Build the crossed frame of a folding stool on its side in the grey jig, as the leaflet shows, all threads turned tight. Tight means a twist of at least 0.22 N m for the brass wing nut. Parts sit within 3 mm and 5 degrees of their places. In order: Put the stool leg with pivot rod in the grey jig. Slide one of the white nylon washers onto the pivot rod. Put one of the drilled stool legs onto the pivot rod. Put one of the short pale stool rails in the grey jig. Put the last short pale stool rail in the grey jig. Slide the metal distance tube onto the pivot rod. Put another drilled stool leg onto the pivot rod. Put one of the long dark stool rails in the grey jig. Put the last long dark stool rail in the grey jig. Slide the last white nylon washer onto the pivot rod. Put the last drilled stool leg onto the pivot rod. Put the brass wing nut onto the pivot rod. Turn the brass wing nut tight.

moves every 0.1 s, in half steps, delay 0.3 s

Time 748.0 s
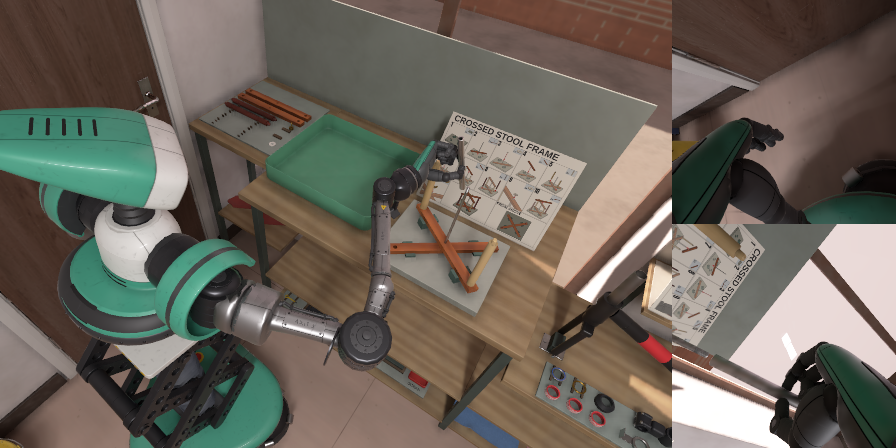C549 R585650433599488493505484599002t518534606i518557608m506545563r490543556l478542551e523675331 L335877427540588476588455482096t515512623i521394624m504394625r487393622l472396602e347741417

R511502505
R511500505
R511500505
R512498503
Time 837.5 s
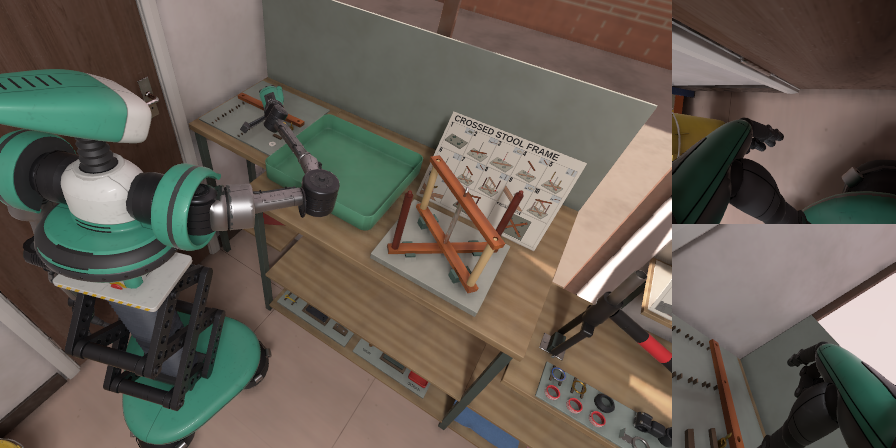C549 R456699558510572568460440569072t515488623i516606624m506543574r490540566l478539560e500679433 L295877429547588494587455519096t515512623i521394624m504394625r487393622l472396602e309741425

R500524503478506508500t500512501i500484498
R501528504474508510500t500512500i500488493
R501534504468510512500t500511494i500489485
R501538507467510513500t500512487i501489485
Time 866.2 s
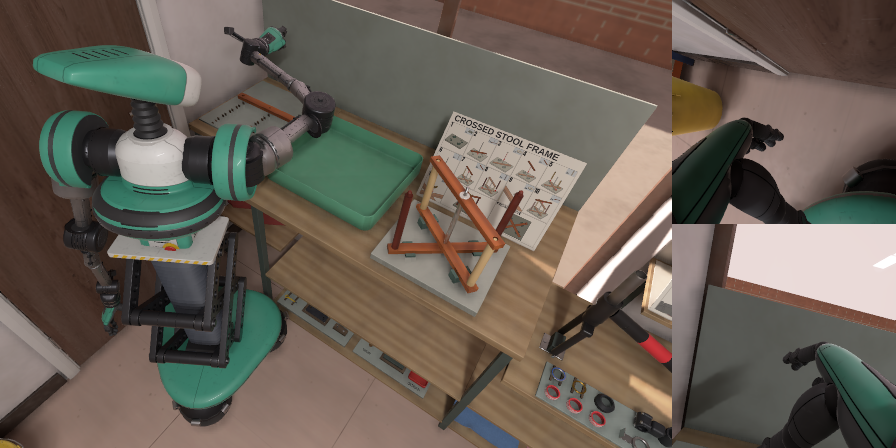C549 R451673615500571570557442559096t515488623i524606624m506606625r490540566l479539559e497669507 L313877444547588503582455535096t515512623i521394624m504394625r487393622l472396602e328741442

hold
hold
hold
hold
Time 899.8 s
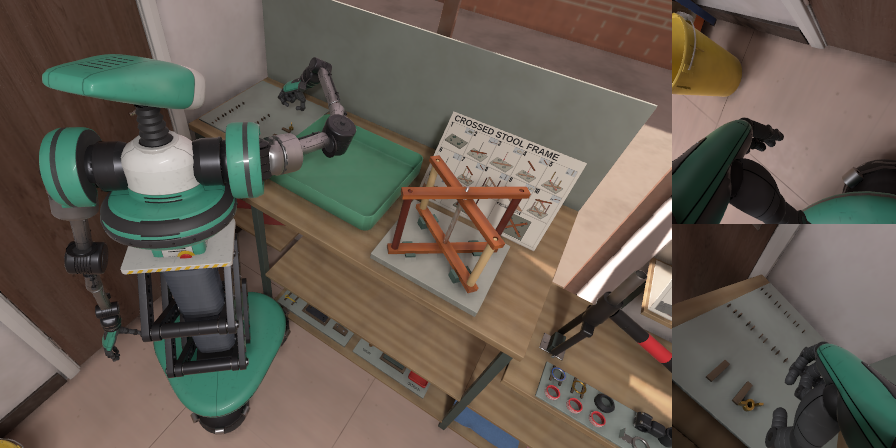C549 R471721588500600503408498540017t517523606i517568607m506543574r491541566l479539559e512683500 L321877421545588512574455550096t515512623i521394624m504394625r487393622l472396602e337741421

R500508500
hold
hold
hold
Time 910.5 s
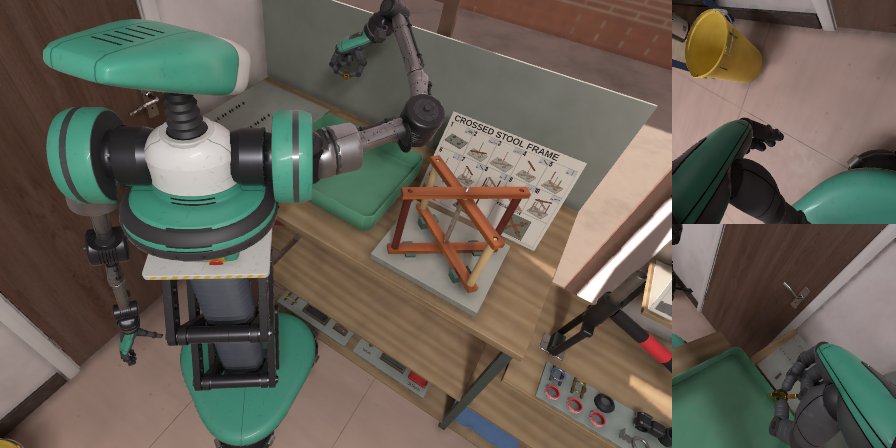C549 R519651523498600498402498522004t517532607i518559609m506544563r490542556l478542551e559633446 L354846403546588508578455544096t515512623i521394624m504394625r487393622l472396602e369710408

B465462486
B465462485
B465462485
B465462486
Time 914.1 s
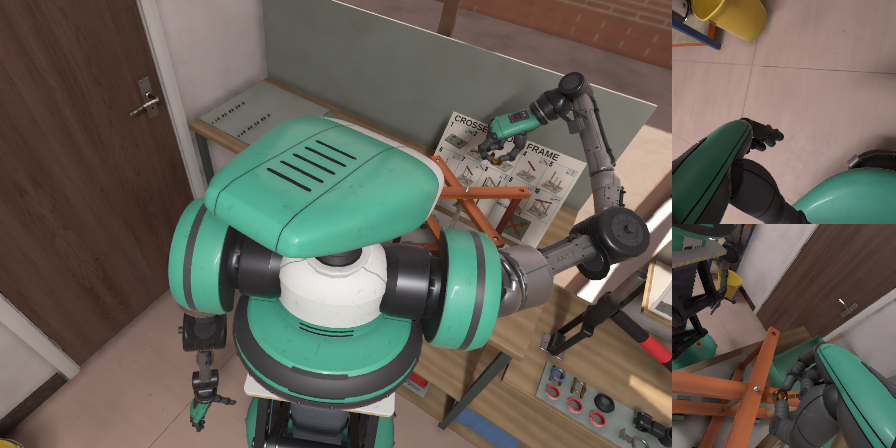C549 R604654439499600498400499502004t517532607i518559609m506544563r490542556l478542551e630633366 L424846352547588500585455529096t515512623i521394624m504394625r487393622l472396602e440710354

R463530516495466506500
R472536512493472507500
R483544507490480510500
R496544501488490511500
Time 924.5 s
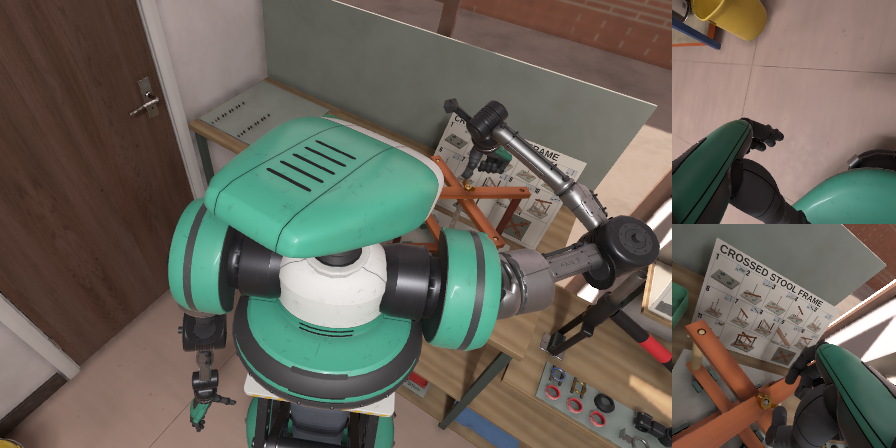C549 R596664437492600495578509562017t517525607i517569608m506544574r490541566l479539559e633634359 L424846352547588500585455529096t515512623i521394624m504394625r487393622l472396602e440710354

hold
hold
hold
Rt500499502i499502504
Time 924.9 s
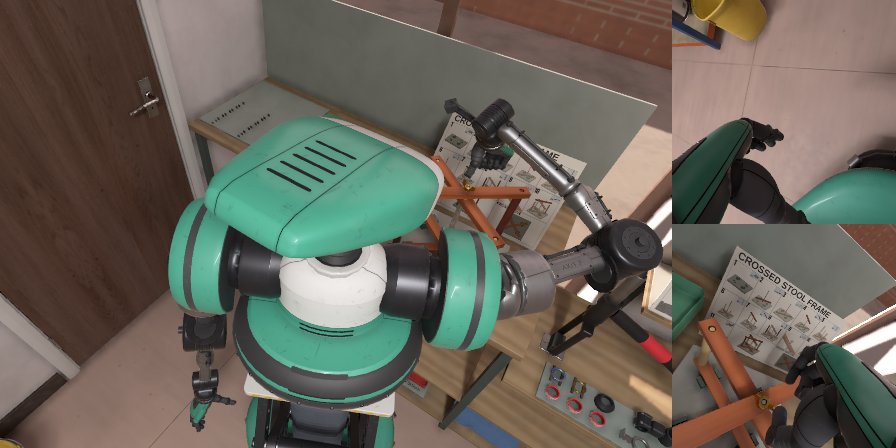C549 R596662437493600493570509571017t517525607i517569608m506544574r490541566l479539559e633634358 L424846352547588500585455529096t515512623i521394624m504394625r487393622l472396602e440710354

Rt501491511i498512513
Rt500478517i498526516
Rt499469514i499529511
Rt498472506i501523503
Rt498484499i501511499
Rt499493498
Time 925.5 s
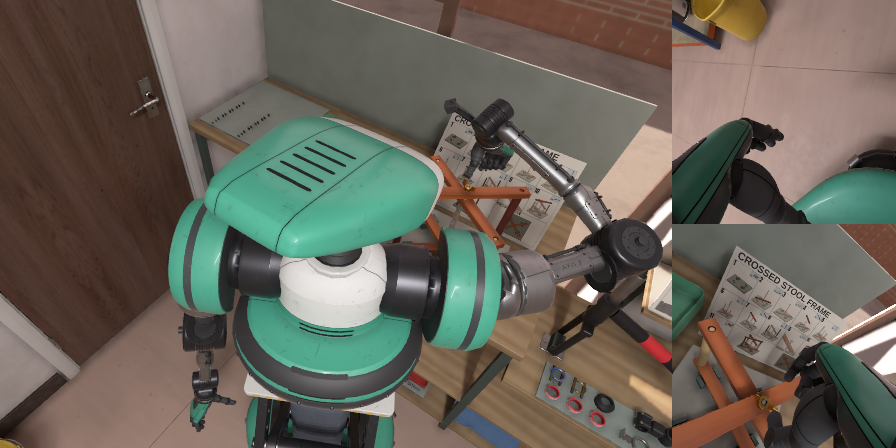C549 R596662437493600493570509571032t518516618i515582621m506544574r490541566l479539559e633634358 L424846352547588500585455529096t515512623i521394624m504394625r487393622l472396602e440710354

Rt499498499
Ri500501500
hold
hold
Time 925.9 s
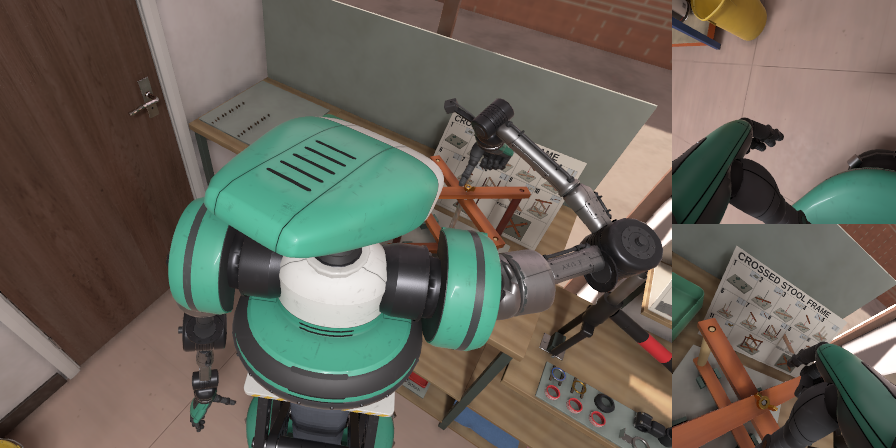C549 R596662437493600493570509571070t516489623i515605624m506544574r490541566l479539559e633634358 L424846352547588500585455529096t515512623i521394624m504394625r487393622l472396602e440710354

hold
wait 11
R498498501500488500500t500508502i500497501
R498500501500472500500t500514502i500492502
R498500501500456500500t500517501i500489501
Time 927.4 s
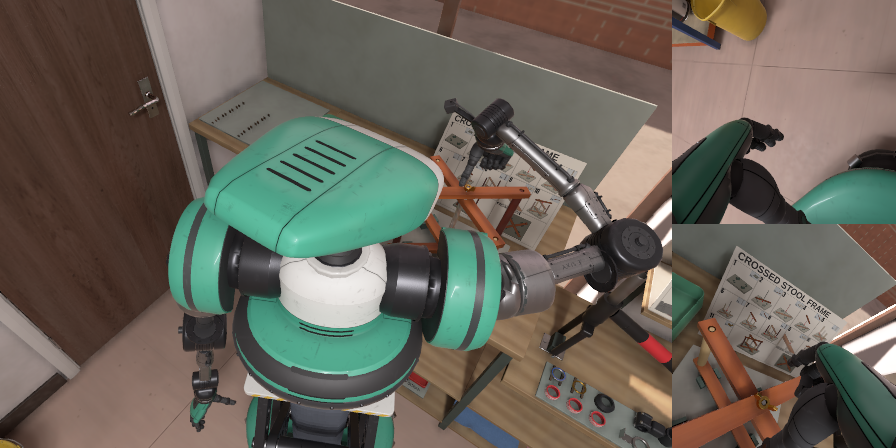C549 R596662437493600493570509571072t515488623i515606624m506544574r490541566l479539559e633634358 L424846352547588500585455529096t515512623i521394624m504394625r487393622l472396602e440710354

R498500501502444499500t500512500i500488501
R500498500503432501500t500510500i500488500
R499500498501424502500t500511500i500488500
R498500501503418501500t500515500i500489500
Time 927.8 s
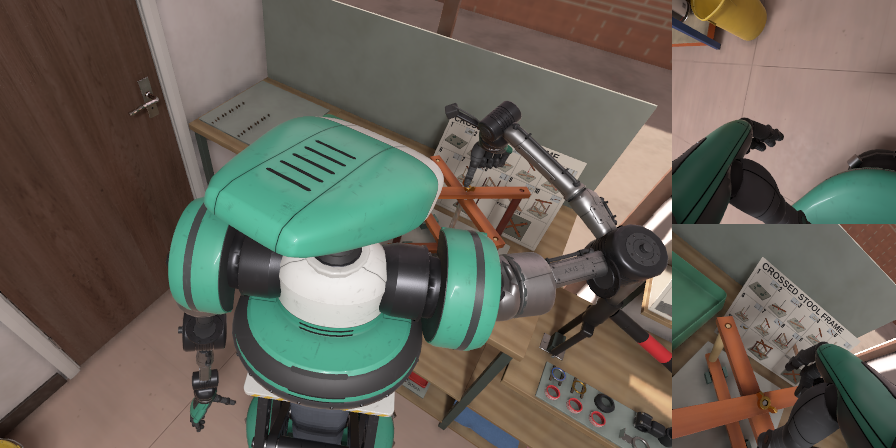C549 R596662438495600492551510586052t515503625i515596625m506544574r490541566l479539559e634634355 L424846352547588500585455529096t515512623i521394624m504394625r487393622l472396602e440710354

R498502501503416501500t500512500i500489500
R497504499502416499500t500509500i500488500
R497504499500416500500t500508500i500488500
R497504499501414502500t500500499i500497499e497496514
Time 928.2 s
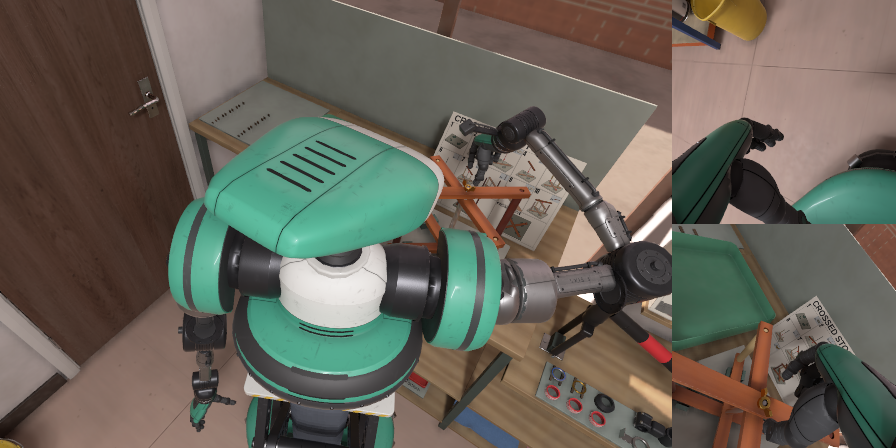C549 R596663438500600491504509599034t515515625i515583625m506544574r490541566l479539559e635635347 L424846352547588500585455529096t515512623i521394624m504394625r487393622l472396602e440710354

R497504499501414502500t501513497i501486497m500500498r500500498l500500499
R497504499503416501500t500502500i500496500m499500500r500499500l500500501
R499508498502416499500t501508499i501492499m500500499r500500499l500500499
R499508498502416499500t501518494i502482494m500500498r500500498l500500498
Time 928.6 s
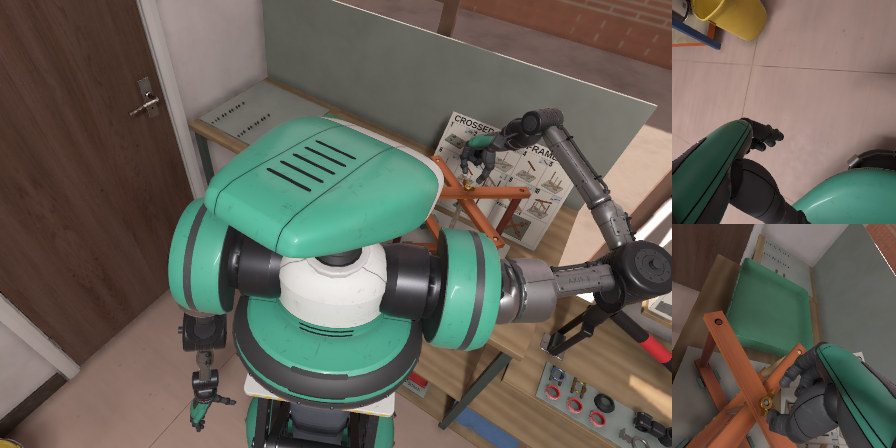C549 R595664437505600492438509578018t515524624i515571625m506544574r490541566l479539559e635636347 L424846352547588500585455529096t515512623i521394624m504394625r487393622l472396602e440710354

R498508497500416500500t500501500i500499500m500500501r500500501l501500500
R498508497500418500500t500507498i500493498m500500499r500500499l500500499e483498556
R499508498501424497500t499488504i498512504m500500502r500500502l500500502
R499506498501434497500
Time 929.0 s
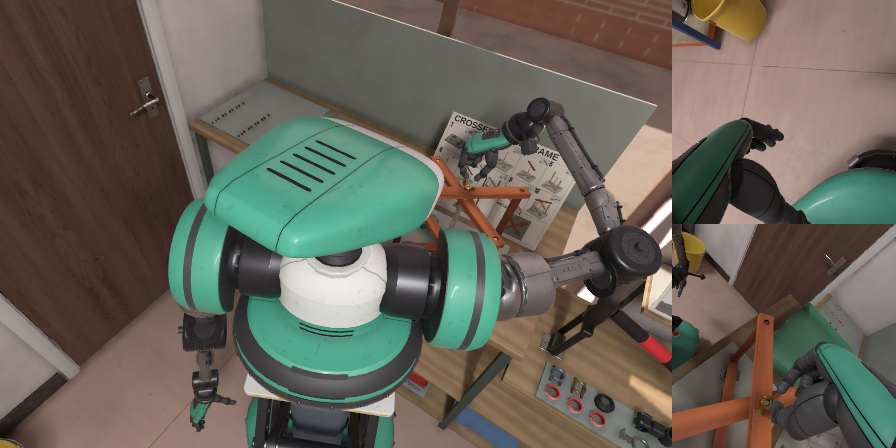C549 R595665437508600497404508528000t516539621i517554622m506544572r490540564l479539558e634636356 L424846352547588500585455529096t515512623i521394624m504394625r487393622l472396602e440710354

R499506498500444500500
R501504497500456500500
R501504497499470498500
R500502500499484498500i500501500
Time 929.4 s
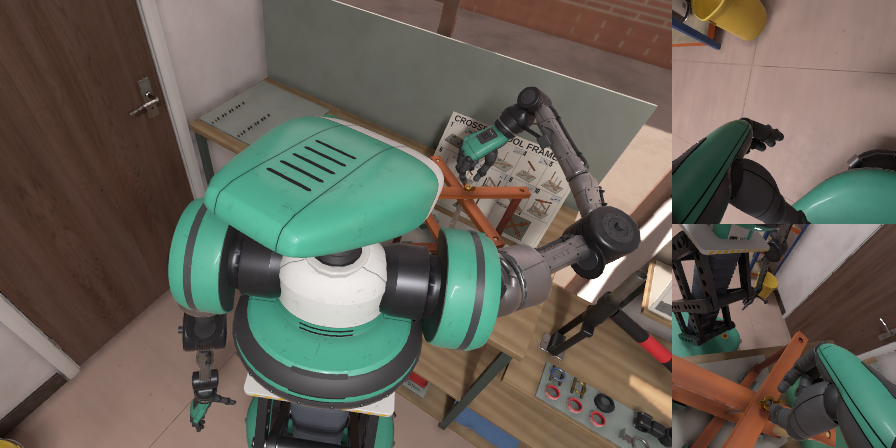C549 R595667437508600502403508475009t515530624i515564625m506544574r490540566l479539560e630636367 L424846352547588500585455529096t515512623i521394624m504394625r487393622l472396602e440710354

hold
hold
hold
R503510501502504499500t500502500
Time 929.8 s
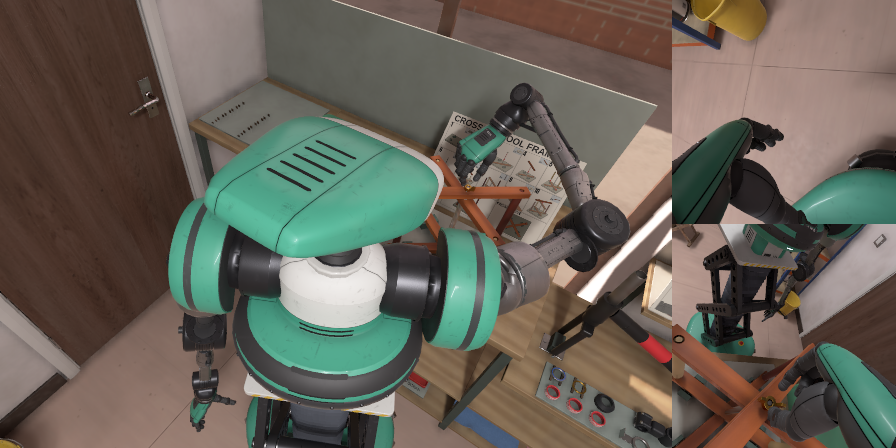C549 R595667437507600503410508457012t515528625i515565625m506544574r490540566l479539560e628637372 L424846352547588500585455529096t515512623i521394624m504394625r487393622l472396602e440710354

R506520501502508499500t500506499i500496499m500500499r500500499l500500499
R504522499502512499500t500501500i500499500m500499500r499500500l501500500
R502518499500516500500i500499500m500499500
R501512502500526500500t500498500m500500501r500500501
R499506503501538502500
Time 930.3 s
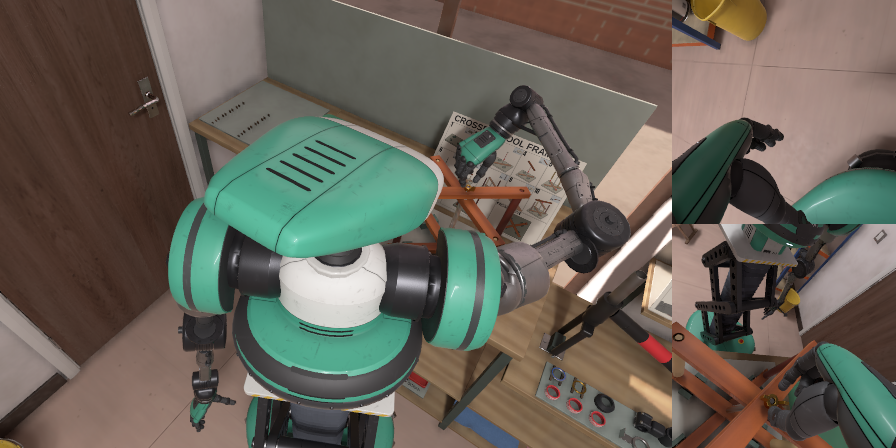C549 R595669437508600503409509459011t515529625i515565625m506544574r490540566l479539560e628637371 L424846352547588500585455529096t515512623i521394624m504394625r487393622l472396602e440710354

R499502503501562502500e519494453
R501500502501584502500
R503498501501600502500
R504498502501610502500
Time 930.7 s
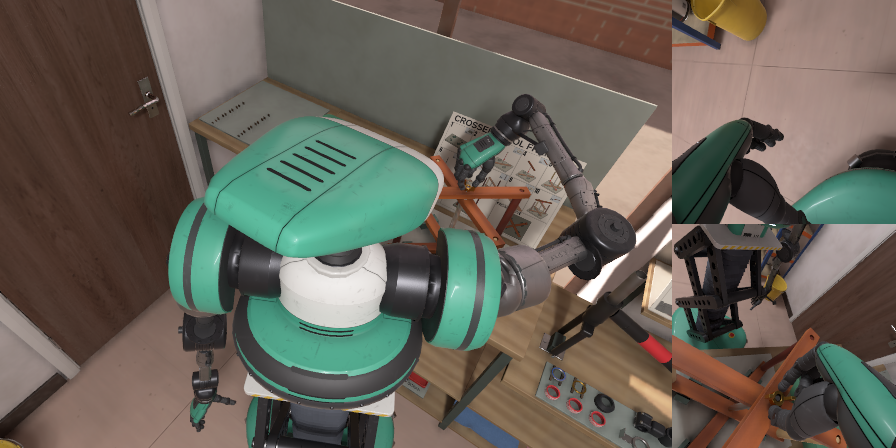C549 R596672437509600502403509478009t515530624i515564625m506543575r490540566l479539560e630638367 L424846352547588500585455529096t515512623i521394624m504394625r487393622l472396602e440710354

R502496503501614502500
R502498503499616503500
R505498504501618502500
R507498503501612502500
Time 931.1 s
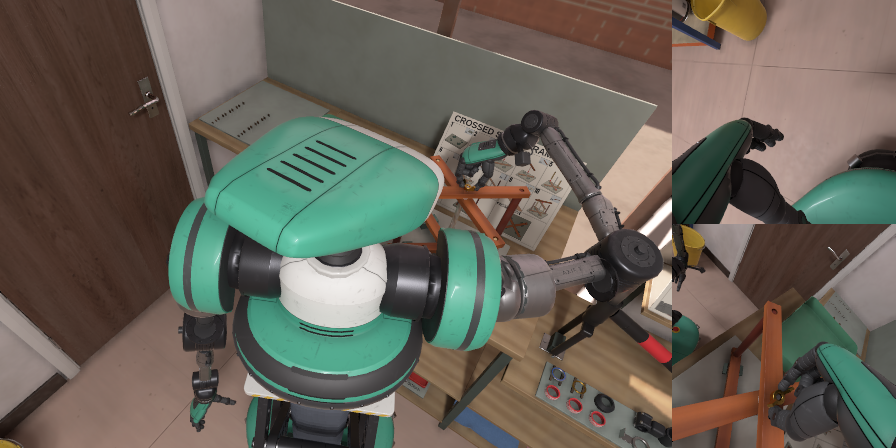C549 R596673437509600496411510546010t515529624i515565625m506543575r490540566l479539560e635637352 L424846352547588500585455529096t515512623i521394624m504394625r487393622l472396602e440710354

R500500500500490500500
Ri499499500
hold
hold
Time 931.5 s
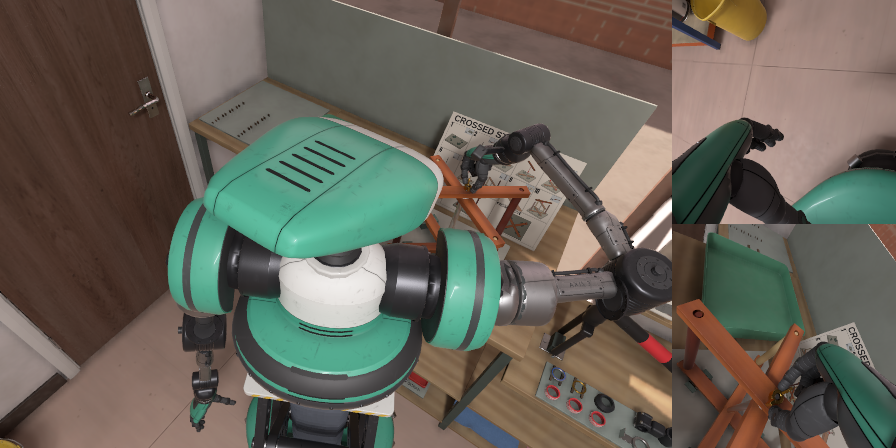C549 R596672438503600491475509596010t515529624i516565625m506544575r490540566l479539560e636637343 L424846352547588500585455529096t515512623i521394624m504394625r487393622l472396602e440710354

hold
hold
R498498501501516502500
R498498501499532503500
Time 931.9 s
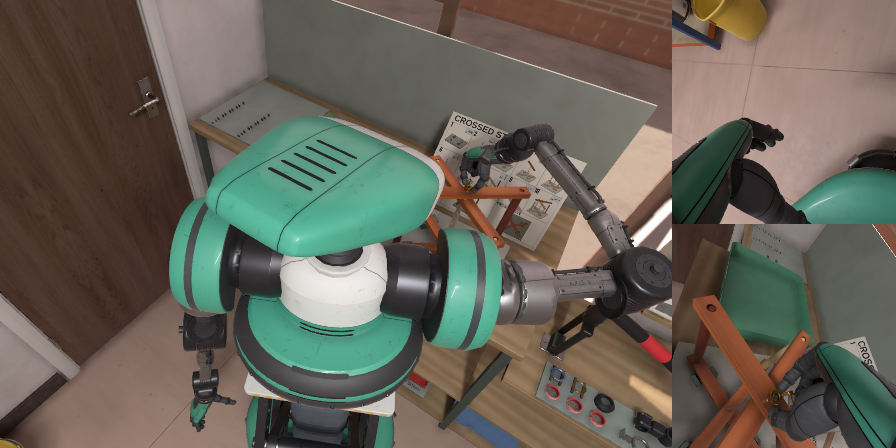C549 R596673438505600492453510588009t515529624i515564625m506544575r490540566l479539560e636637344 L425846352547588500585455529096t515512623i521394624m504394625r487393622l472396602e440710354

R500498500499538503500
R500498500500540500500
R500498500500540500500
R500500500500538500500
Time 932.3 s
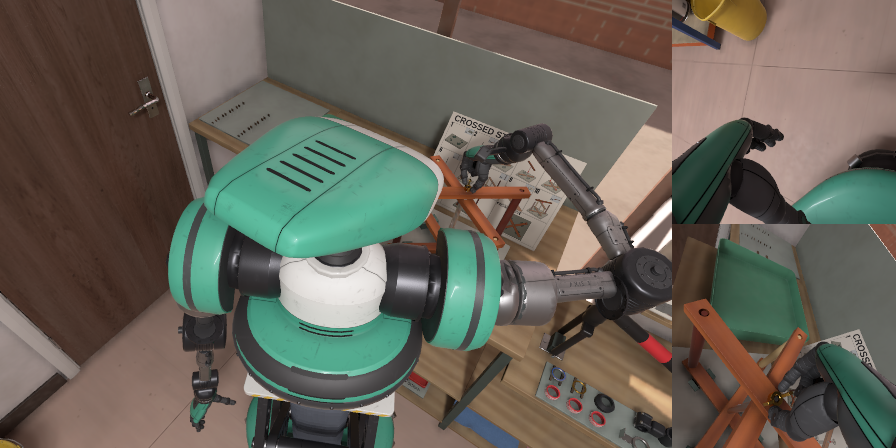C549 R596672438504600492460509591009t515529624i515564625m506544575r490540566l479539560e636637344 L424846352547588500585455529096t515512623i521394624m504394625r487393622l472396602e440710354

R503500501500538500500
R503500501500540500500
R502500499500540500500t501501500
R502500499499538498500
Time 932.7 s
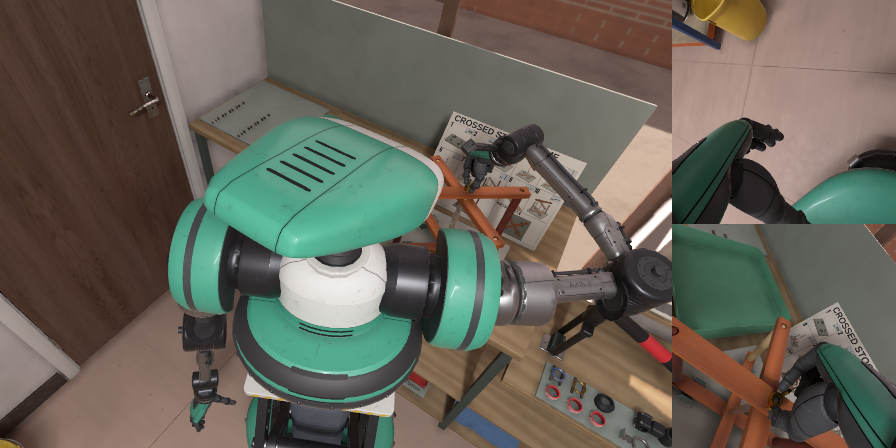C549 R596672438501600491488509599010t514529624i515564626m506544575r490540566l479539560e636637344 L424846352547588500585455529096t515512623i521394624m504394625r487393622l472396602e440710354

R500500500497538499500
R501500502498536501500
R500500500500524500500
hold
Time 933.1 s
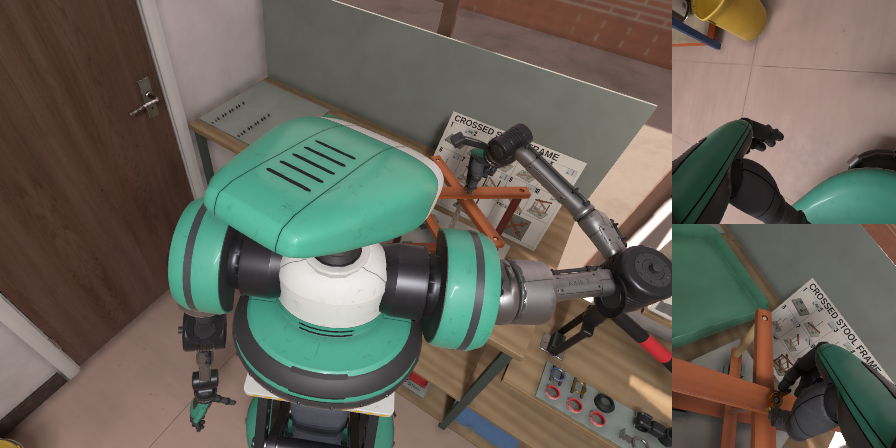C549 R596672438498600492520509598010t515529624i515564625m506544575r490540566l479539560e636637346 L424846352547588500585455529096t515512623i521394624m504394625r487393622l472396602e440710354

hold
Ri500500499
R500500500500502500500t502502500
R501500502500516500500
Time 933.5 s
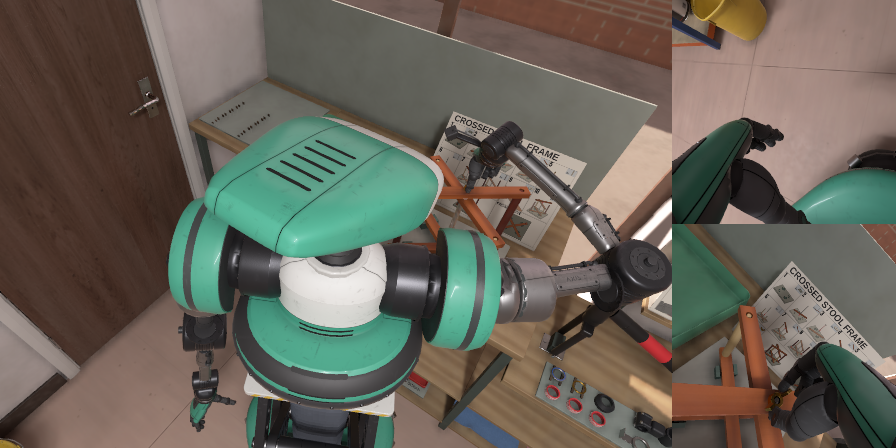C549 R596672438496600492537509592010t514529624i515564625m506544575r490540566l479539560e635637349 L424846352547588500585455529096t515512623i521394624m504394625r487393622l472396602e440710354

R502500503500530500500i500501500
R499500503499538498500t501506499i501496500m500500498r500500499l500500499e495494528
R501500502497540499500t501510497i501492498m500500497r500500497l500500497
R500500500498538501500t501510497i501491498m500500497
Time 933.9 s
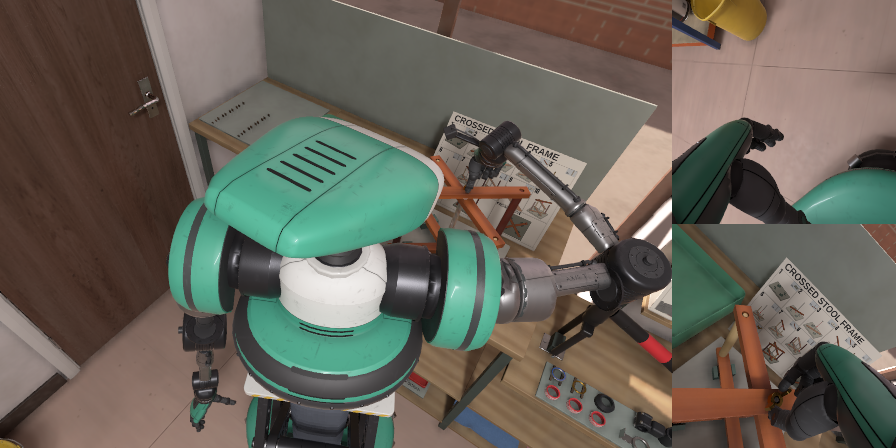C549 R596672438496600492544509589009t515529624i515564625m506544575r490540566l479539560e635638349 L424846352547588500585455529096t515512623i521394624m504394625r487393622l472396602e440710354

R502500499500538500500t501508498i500494498m500500497r500500497
R502500499499540498500t501505499i500497500m500500497r500500497l501500497
R502500499499540498500t501503499i499500500m500500497
R503500501500538500500m500500497r500501498l500501498
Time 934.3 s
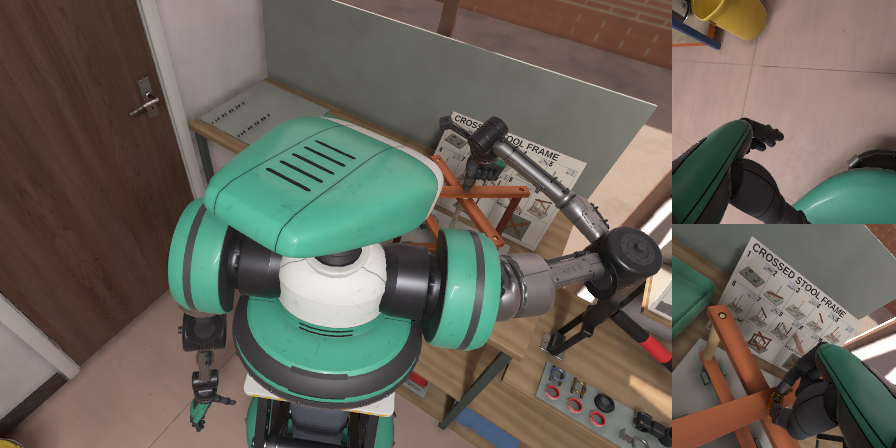C549 R596672438494600493565509576005t515532624i516561624m506544572r490540564l479539557e634637355 L424846352547588500585455529096t515512623i521394624m504394625r487393622l472396602e440710354

R503500501500538500500t501502500i500501500
R502500499498540501500t501502500i500502501m499500500r500501500l500501501
R502500499497538499500t501502500m500500502r500500502l500500502
R500500500499522498500m500500503
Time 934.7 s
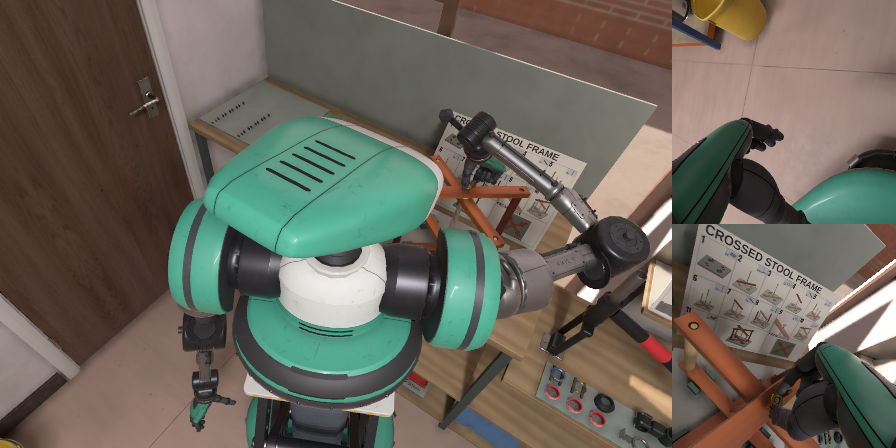C549 R596672438492600496586509551007t514531624i516561624m507544568r490540561l479540555e632637361 L424846352547588500585455529096t515512623i521394624m504394625r487393622l472396602e440710354

R500500500500508500500t501502500i499501500r500500502l500499502
Rt501501500m500500502
Rr500500502
Ri500501500m500500502l500500501
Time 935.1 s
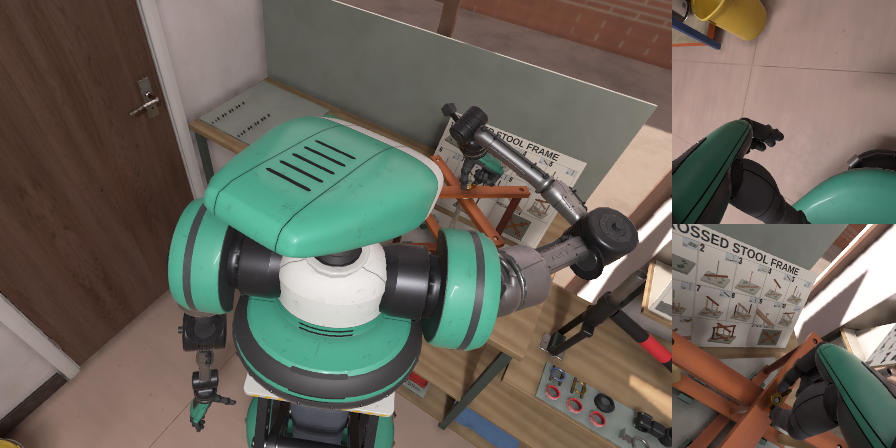C549 R596672438492600497594509532008t514530624i516562625m506544570r490541562l479540556e630637367 L424846352547588500585455529096t515512623i521394624m504394625r487393622l472396602e440710354

hold
R500502500500510500500e497492507
R500502500500522500500e495478511
R500500500500528500500e492468513
R502500499500528500500e492464513
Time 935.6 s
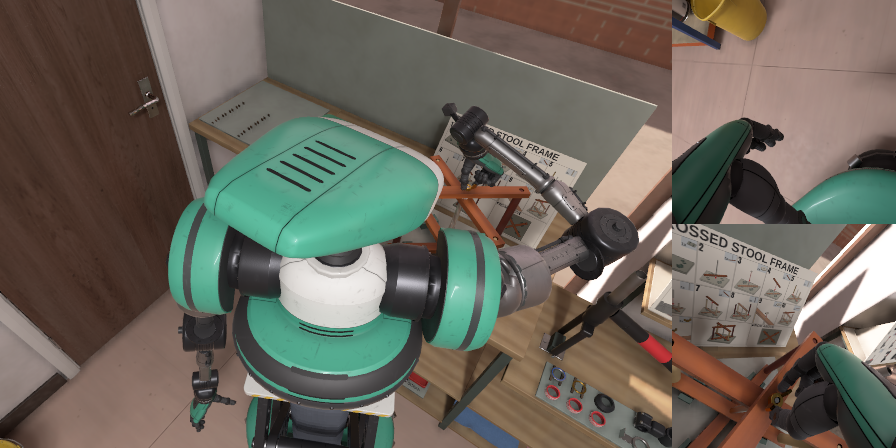C549 R596672438492600497595509531009t514530625i516563625m507544572r491541564l478539558e630637367 L424846352547588500585455529096t515512623i521394624m504394625r487393622l472396602e440710354

R502500499500528500500e491466511
R502500499500526500500e491470511
R502500499499516498500
hold
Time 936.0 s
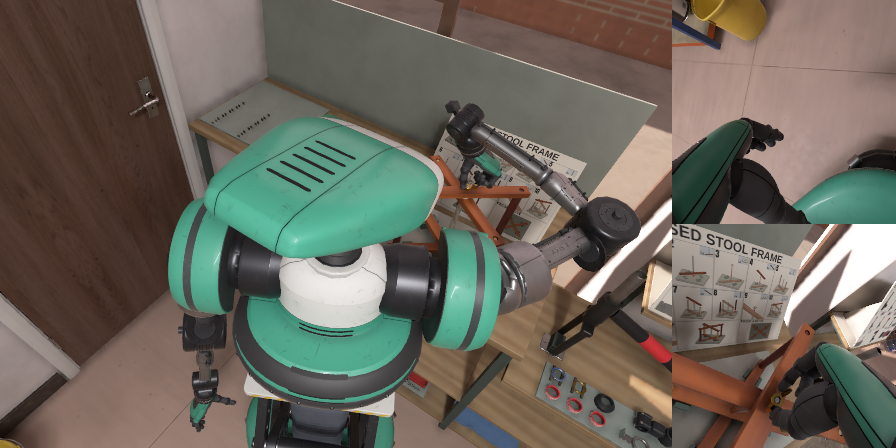C549 R596672438491600499599509514009t513530625i516564625m507544573r491541564l478539558e629632369 L424846352547588500585455529096t515512623i521394624m504394625r487393622l472396602e440710354

R501500502500502500500
hold
hold
R500492500500482500500l501500501e504484488
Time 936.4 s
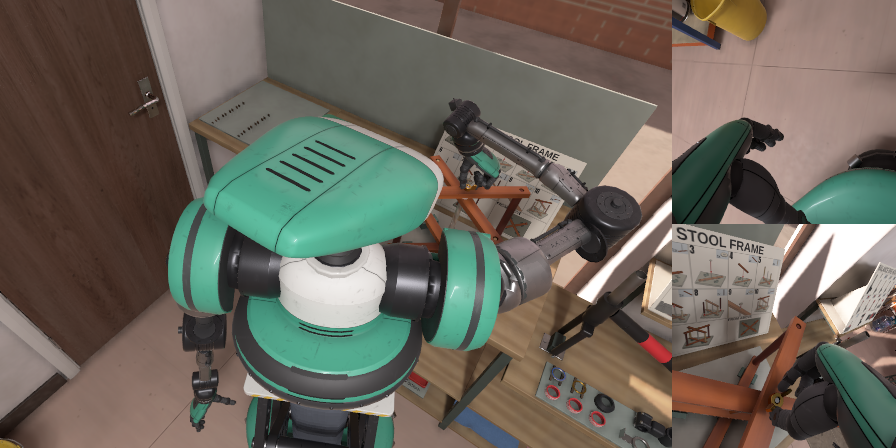C549 R596672437492600500600508502009t513530625i516564625m507544573r491541564l478539558e627628371 L424846352547588500585455529096t515512623i521394624m504394625r487393622l472396602e440710354

R501484502500460500500t502501500i500501500m500500501r500500501e510482472
R499476503501436502500t501499500e517492457
R499476503500416500500t501498500i499502500m500500501r500500501l500500501e524506443
R498478501502398499500
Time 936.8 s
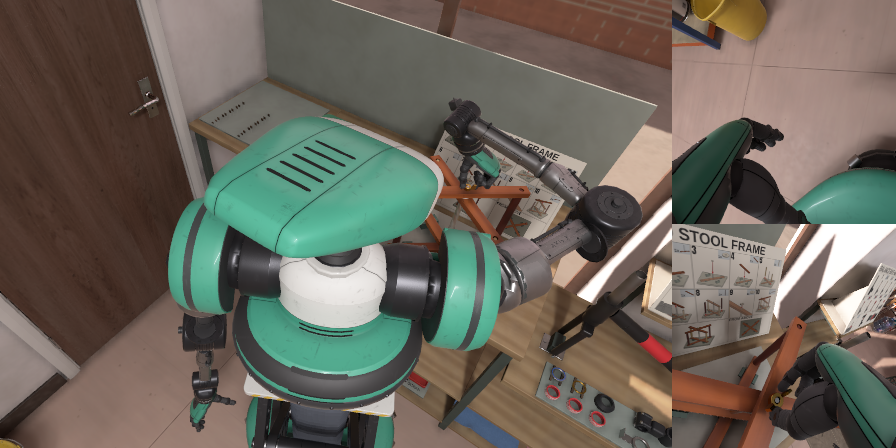C549 R596672438492600500600508502009t513530625i516564625m507544573r491541564l478539558e628627370 L424846352547588500585455529096t515512623i521394624m504394625r487393622l472396602e440710354

R498484501502388499500
R498490501503382501500
R497496502501380502500
R496498501503382501500
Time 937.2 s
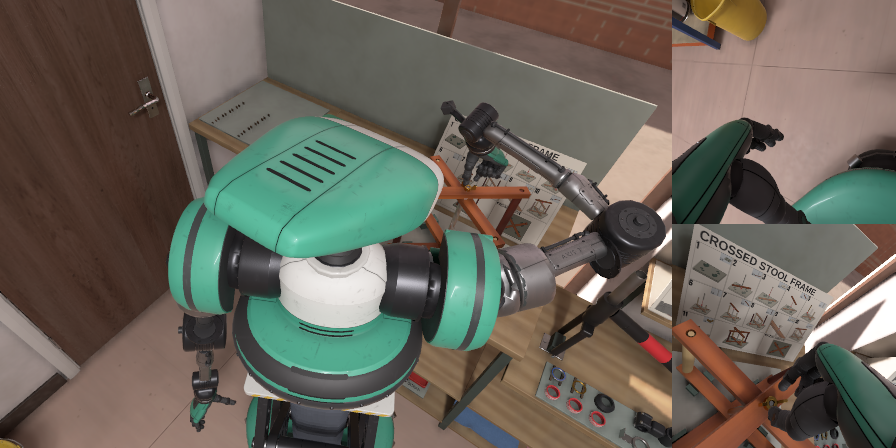C549 R596668438493600495585509552011t515529625i515565625m507544574r491541565l479539559e632627359 L424846352547588500585455529096t515512623i521394624m504394625r487393622l472396602e440710354

R496498501503384501500
R497498499503386501500
R497498499501386502500
R497500499501384502500
